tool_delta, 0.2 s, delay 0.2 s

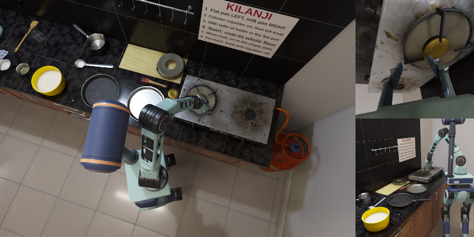R 183 1289 463, 42 88 22, -45 -1 89, 76. Base. Camera 2244, 0 96 29, 100 0 0

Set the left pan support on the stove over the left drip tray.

R497500501500500500460 B500500500
